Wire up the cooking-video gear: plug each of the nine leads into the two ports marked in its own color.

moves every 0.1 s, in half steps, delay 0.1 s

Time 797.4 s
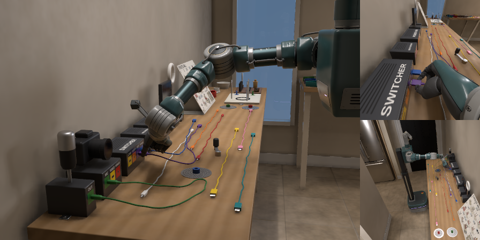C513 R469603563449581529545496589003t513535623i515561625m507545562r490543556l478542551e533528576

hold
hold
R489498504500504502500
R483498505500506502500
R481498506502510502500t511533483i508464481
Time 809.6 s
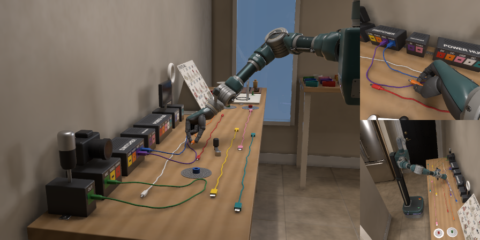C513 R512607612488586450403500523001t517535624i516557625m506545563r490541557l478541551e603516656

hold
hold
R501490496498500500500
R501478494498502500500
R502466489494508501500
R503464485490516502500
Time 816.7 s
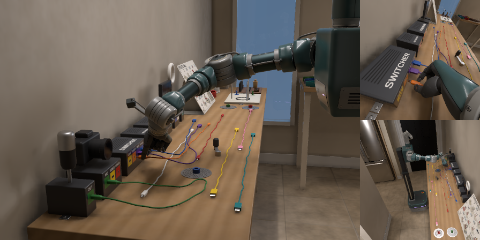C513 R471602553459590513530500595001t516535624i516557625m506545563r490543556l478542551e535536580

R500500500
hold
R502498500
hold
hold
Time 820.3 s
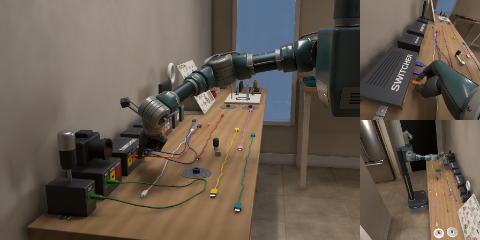C513 R467601554460590515534500594000t515537624i517557625m506545563r490543556l478542551e534536576

R486504501500510502500t511536480i507463477
R486504503500508500500t512536480i509463478
R487502505500506502500
Rt506536481i508462478
hold
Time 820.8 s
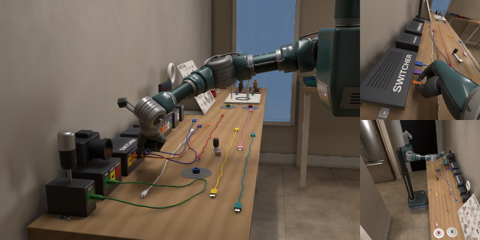C513 R466601554461590517540500592000t514538623i516558625m506545563r490543556l478542551e533536573

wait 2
Rt510533483i508463478
Rt505517494i503480492
R498500498t500499500i499500500
Ri500501500
R498500498t500499500i500501500
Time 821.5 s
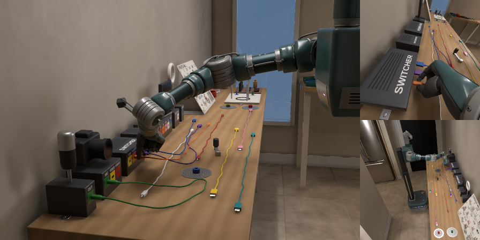C513 R465602554461590518541500591000t510538623i515559626m506545563r490543556l478542551e533536573

Rt501498500i500501500
Rt501497500i500502500
R504498499500500500500t503491501i499507499m500500502r500499502l500499501
Rt504492501m500499507r500498506l501498505
Rt504494501i500503499m500499505r500499504l500498504
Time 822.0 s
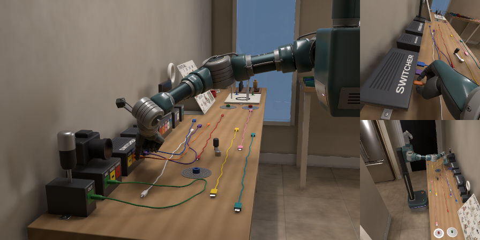C513 R465602554460590517540500592005t510534623i515563626m506545563r490543556l478542551e533536573

Rm500499508r500499503l501499506
R504498497r500498504
Rt501499500m500500505l501500504
R504498497l500500502
R504498497m500500502r500500502
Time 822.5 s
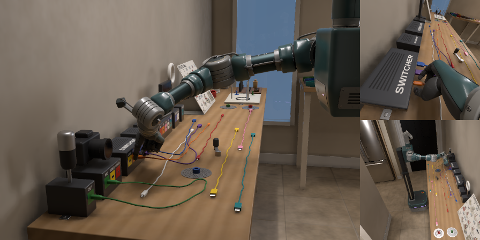C513 R465602554460590517540500592012t514528624i515567625m506543572r490540563l479540558e533536574

R505494497l500500501
R510492498
R516484497500502500500r500501501
R524478497500504500500
R540474496500512502500e501472516
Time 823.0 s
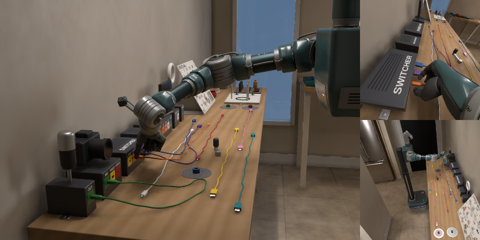C513 R467600554461590517541500591013t515527624i515567625m506543574r490540565l478539560e533535575

R563474500500524502500e499460516
R578478503500534502500e499460515
R587486505502540500500e503466516
R576494505502536500500e499472506
R556498503502528500500e501474506
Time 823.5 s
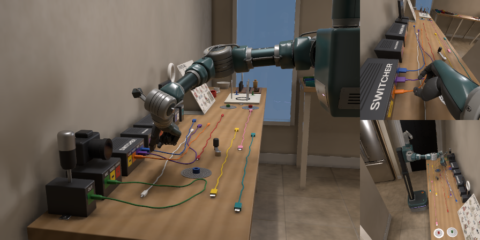C513 R482595555464589526559500581013t515527624i515567625m506543574r490540566l478539560e534527580

R531500502500518500500e500482502
R514498499e500490500
hold
hold
hold
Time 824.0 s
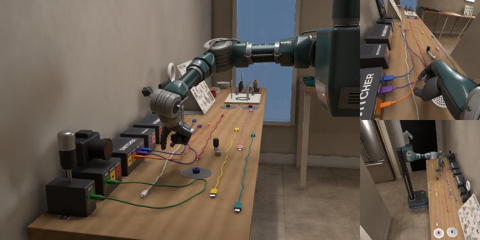C513 R489595556467589531569500572013t515527624i515567625m506543574r490540566l479539560e534523580

B500499500
B499495503
B497487507
R502500500 B495477513
B493467517
B491459521
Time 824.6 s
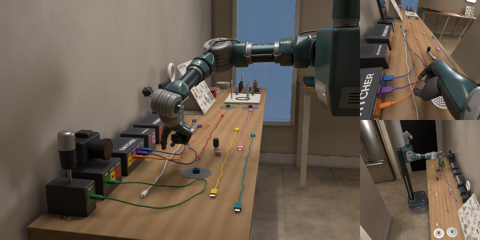C513 R490594557467589531568500573013t515527624i515567625m506543574r490540566l479539560e534523583

B490453525
B490448528
B489445530
B489442531
B489442532
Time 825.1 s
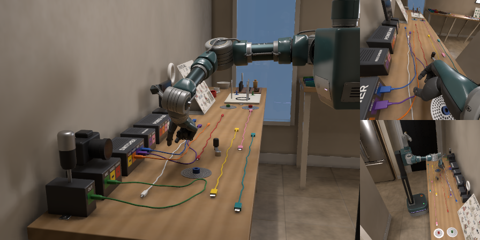C513 R494595569464589527561500579013t515527624i515567625m506543574r490540566l479539560e535523598

B489442532
B489445530
B490448528
B491454525
B492460522
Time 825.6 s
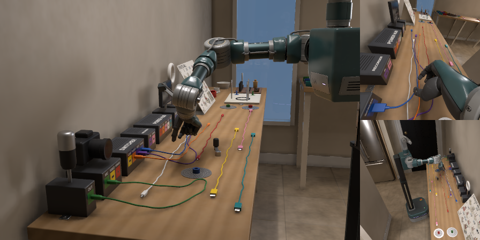C513 R497595583462589523552500585013t515527624i515567625m506543574r490540566l479539560e535523615

B493468518
B495477513
B497487508
hold
hold
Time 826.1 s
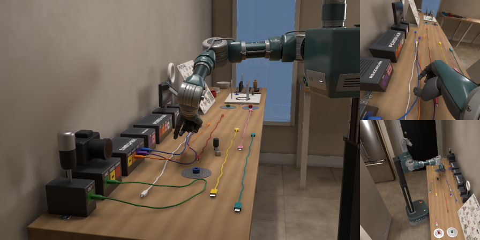C513 R498595590460589521547500588013t515527624i515567625m506543574r490540566l479539560e534523624

hold
hold
hold
hold
hold
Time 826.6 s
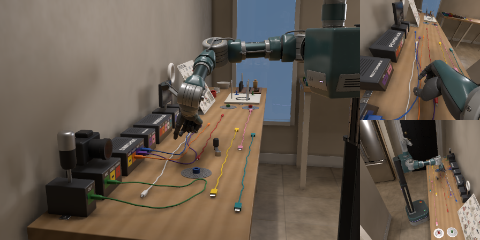C513 R498595590460589521547500588013t515527624i515567625m506543574r490540566l479539560e534523625

hold
R504498507500506500500
R507500523500514502500e499492506
R511500547500526502500e502476520
R518498568500534502500
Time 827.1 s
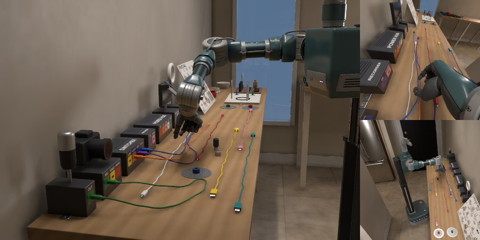C513 R498595592461589523551500586013t515527624i515567625m506543574r490540566l479539560e534523626

R523496593502542502500
R526502611502546502500
R526500621502548502500
R526498621502546502500
R528498621502544500500
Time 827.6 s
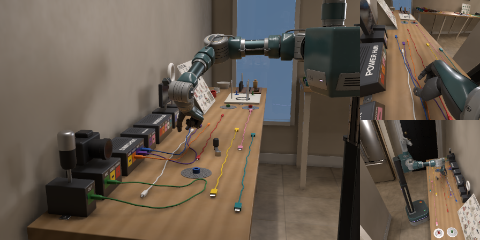C513 R503595616470588536578501563013t515527624i515567625m506543574r490540566l479539560e538520642

R528498621502544502500
R527498623502546502500
R527498625502546502500
R527500625504544499500
R527500623504544499500
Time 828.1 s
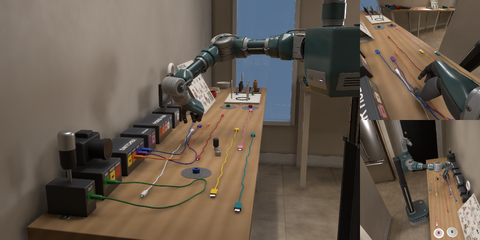C513 R510594648486587546596501528013t515527624i515567625m506543574r490540566l479539560e548521663

R526504621504546499500
R525512615502546502500
R520522602502542502500
R517528584502538500500e498492498
R511528557502530500500
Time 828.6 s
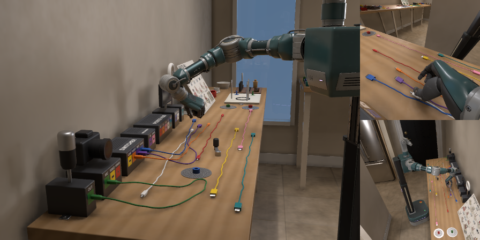C513 R516597678505586550599500490013t515527624i515567625m506543574r490540566l479539560e557523676

R505518534504520501500
R506512511
R505504503
R504500497500500500500
hold
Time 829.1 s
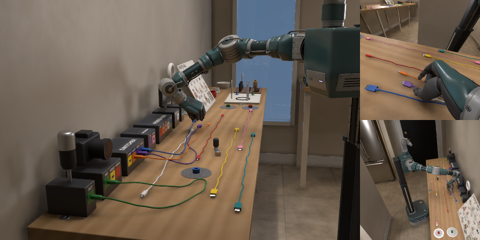C513 R518602686513586550597500474013t515527624i515567625m506543574r490540566l479539560e556523674

hold
R506506509
R508514521
R511524533
R511530535500498500500
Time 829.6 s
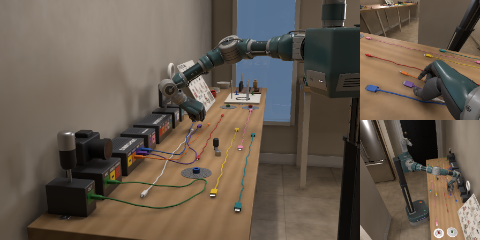C513 R518604688514586550597500474013t515527624i515567625m506543574r490540566l479539560e556524674

R509532525
R506528509
R502520500
R502514498
hold
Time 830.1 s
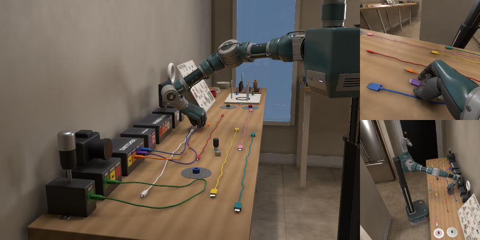C513 R520611694513586550597500475013t515527624i515567625m506543574r490540566l479539560e556528673

hold
Rt500505499i500495499m500500499
Rt501513497i502488497m500500497r500500497l500500498
Rt502520494i503481494l501500497
Rt501516495m500500497r500500497
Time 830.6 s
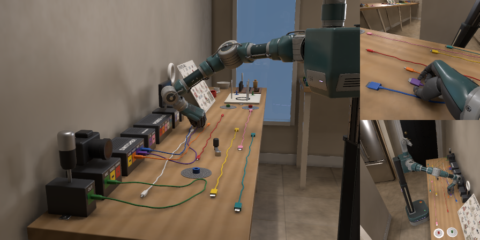C513 R519612694513586550597500475007t516531623i516562624m507543573r490540565l478539559e555529673

Rt499507498i500494498m500500497r500500497l501501497
Rt499503499i500497499m500500497r500500497
R504498497t499501500i499499500m500500497l500500498
Ri500498500m500500497r500500497l500500498
Rt499502500i500497500m500500497r500501498l500500498
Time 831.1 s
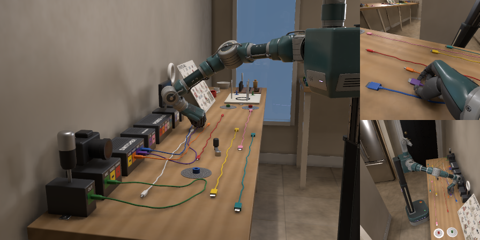C513 R520612694513586550597500475005t516533623i516562624m507543568r490540561l479540555e556529673

Rt500504499i501495499
Rt500506498i501494498m500501498r500501498l500501498
Rt500508498i501493498m500501498
R504494497t500509498i501492498r499501498
R504488497t500510497i501491497m500501498l500501499
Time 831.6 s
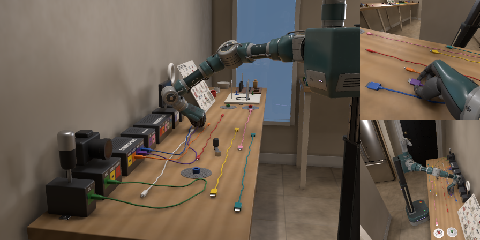C513 R520612694513586550597500475006t516532623i516561624m507544564r490541557l478541552e556529673

R504478499i501490497r499501499
R502468500t501511497i502488496r500501499
R502470498
hold
R504494499
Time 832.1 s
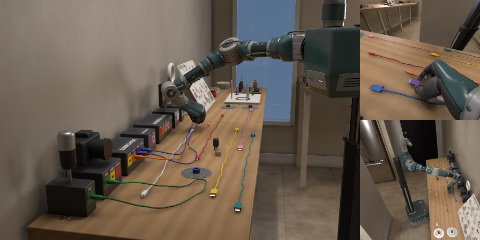C513 R519607694513586550597500475005t516533623i516561625m507545563r490542556l478542551e557526675

R504498499
hold
hold
hold
R504498497
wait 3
R500486492
R499470484
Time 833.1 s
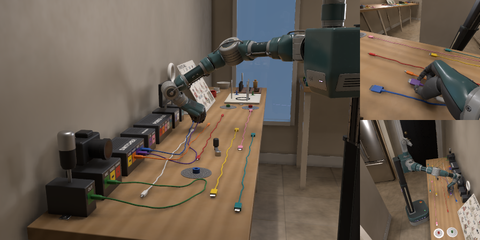C513 R520606694513586550597500475005t516533624i516561625m507545563r490542556l478542551e557525675

R494452469500496500500
R489442453502492500500
R484442430504480499500
R482454412508470498500
R482472398510458498500
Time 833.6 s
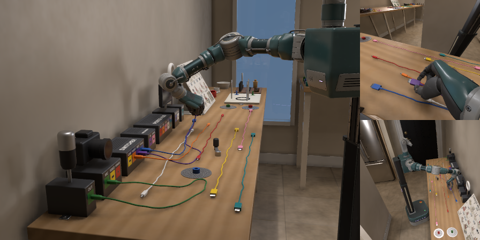C513 R516595683508585552599500484005t516533624i516561625m507545563r490542556l478542551e557520675

R482488391512450500500t502511497e465482456
R484498387515444501500e456486443
R486500387515442501500t503514495i502486495r500501500
R484500387511444502500t503518494i502483494
R484498387506444501500t503520492i503480492
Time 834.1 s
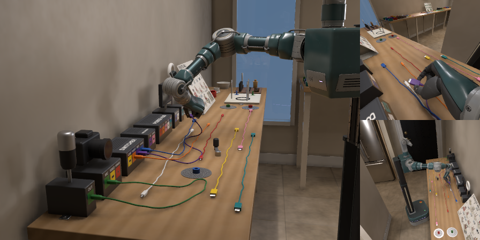C513 R511592656482578560596499530005t516534623i516561625m507545563r490543556l478542551e548515664

R481496385502446500500t503523491i504477490
R480492382497446496500t502520493i503480492
R478488380493448493500t503522492i501476490
R476486378488450490500t505514495i495483493m500500499r500500499l500500499
R472486379487450488500t505510497i500489496
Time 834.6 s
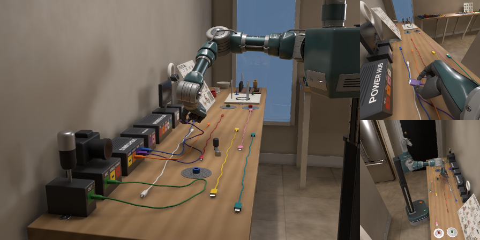C513 R504591626459580544572498570004t515534624i515561625m507545563r490543556l478542551e540514647

R469486384489452486500e482482432
R460484400494454489500
R447484421496456491500t500511497m500500501
R438492447497462495500
R436502468497468496500
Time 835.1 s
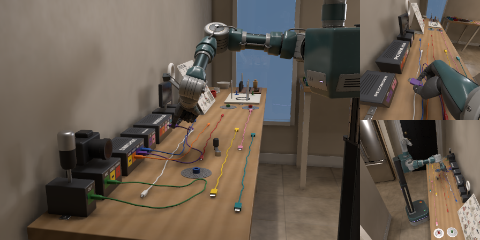C513 R493588600455587521539498592005t518533624i516561624m507545562r490543555l478542550e535510631

R450522485500478500500t501515495i502486496
R466540493500484500500t501518493i503484494
R485554495t501521492i503481493
R495554497t500513496i502487496m500500499
R504544499t500510497i502489496
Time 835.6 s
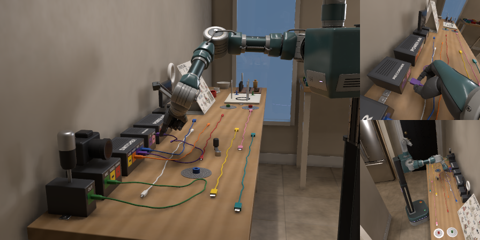C513 R483596597454588514525498597004t517534624i515561625m507545563r490543555l478542550e534514626

R504528499
R504514499i502488496
Rm500500501
hold
hold
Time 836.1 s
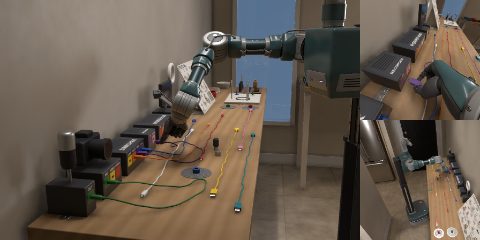C513 R484602597453587513525498597005t517533624i516561625m507545562r490543555l478542550e534518625

R498498500502494500500t500514495i502486495
R492498502502490500500
R491498504502488500500t500515495i502484495
R491498504502488500500i503484495
R496500501
hold
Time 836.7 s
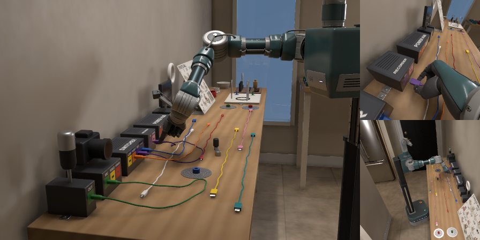C513 R481602598453587511517497598005t516534624i515561625m507545563r490543555l478542550e534518626

R502500498
hold
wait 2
R500498502
R499498504
R495498503
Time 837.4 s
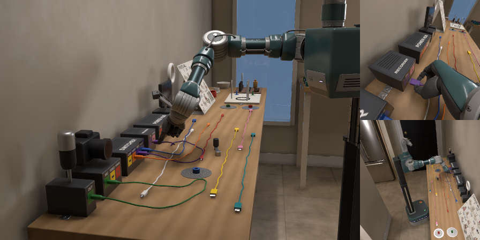C513 R481602598453587511516497599005t516534624i516561625m507545563r490543555l478542550e534518626

R494498501
R494498501
R496498501
R496498501
R496498499t504518494i503480492
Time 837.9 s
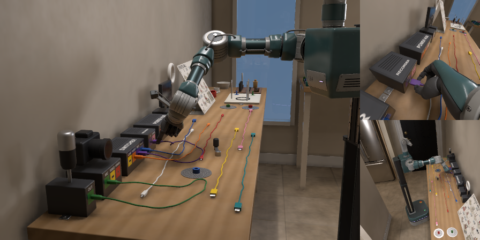C513 R479602599453588511516497599004t515534624i516561625m507545563r490543555l478542550e534518626

Rt505522492i503477490
Rt506525490i504474488
Rt506529487i506471486
Rt507532485i507468484
Rt507534484i507467483
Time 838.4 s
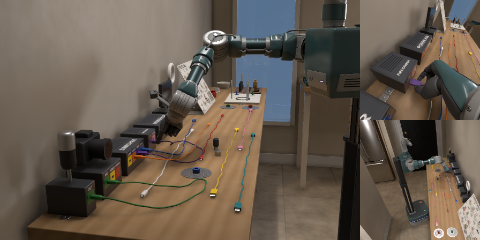C513 R479602599453588511516497599004t515534624i516561625m507545563r490543555l478542550e534518626

R495500497500502500500t507533484
R490500492500508500500
R488500492500510500500
R488500500500508502500
R489498506498504502500
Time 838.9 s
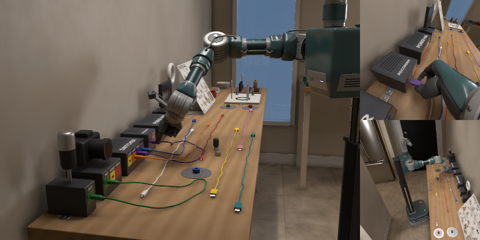C513 R479602598454588513520496598003t515535623i515561625m507545563r490543555l478542550e534519624

R488500502
R489498498
hold
R489498498500500502500
hold
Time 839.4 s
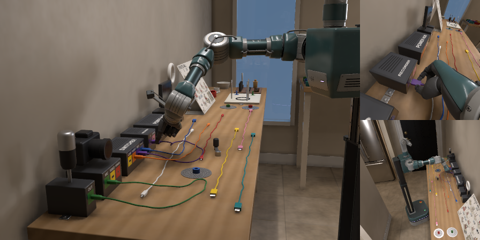C513 R478602598454588513522497597003t513535623i515561625m507545563r490543555l478542550e534519624

hold
R487502498500504502500t510533484i508465481
R485502497500508502500t510533483i508464480
R483502497500510502500t510534483
R482500500500508502500t506534482
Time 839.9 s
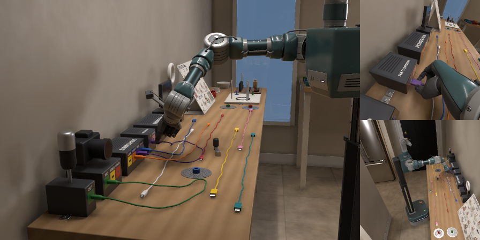C513 R478602598455588515525496597003t514535623i515561625m507545563r490543555l478542550e534520622

hold
hold
hold
R494500499t506526488i506471487
R496500501t502509497i502490497
R498498500t500499500i500501500
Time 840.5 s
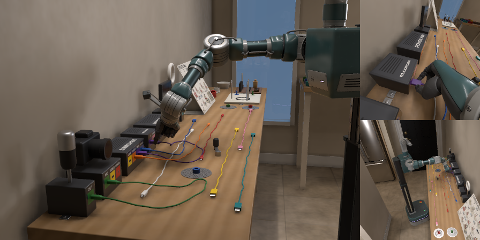C513 R477602598455588517529496596003t512536623i515562625m507545563r490543555l478542550e534521620

R500498500t500499500i500501500
R502498502t500498500i500501500
R506496501t501498500i500501500
R510488498t501497500i500502500
R518482496500502500500
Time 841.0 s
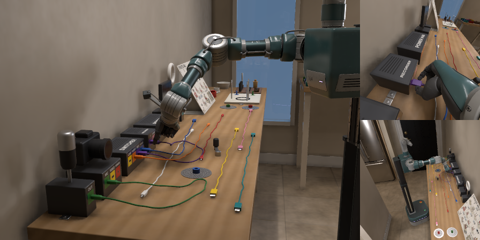C513 R476602598455588516528497596008t512532623i515565625m507545563r490543555l478542550e534521621

R533476500500510500500i500500499
R548474507500518500500t501497501i500499500m500499505r500498504l501498504
R564474524498532502500t502497501i499500500m500499506r500499504l501497504
R574478546498546502500t502497501i500501500r500498507l500499504
R572486575500560502500r500499504l500499502
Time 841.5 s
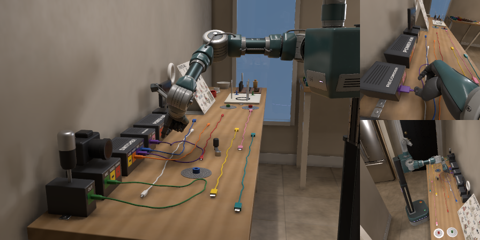C513 R487596602457587523543498590011t514529624i515566625m507544567r490542559l478540554e534517626

R561492600500568502500m499500502r500500502l500500502
R547498621500572502500m499500502r500500502
R537500633500574502500l501500502e525508583
R531500637500574500500m500500502e528504578
R529500635500572502500m500500502r500500502l500500502e532510577
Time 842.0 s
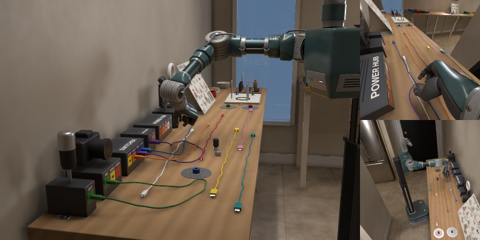C513 R500595631476587544586499550013t515528624i515567625m506544570r490541563l479539557e538518645

R528506631502570502500m500500502r500500502l500500502e532518569
R529516623502570502500m500500502
R524522601502564502500m500500502
R522528577502556502500m500500502l500500501
R516526548502540502500
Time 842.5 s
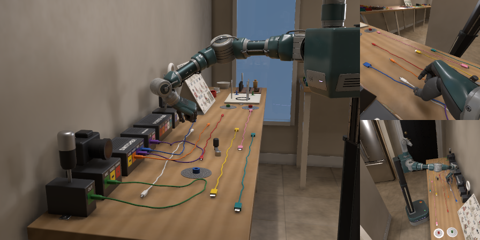C513 R507598661504586551600500494013t515528624i515567625m506543573r490541565l478539559e546522661

R511520526500526502500
R508510509500512500500
R504504501
hold
hold
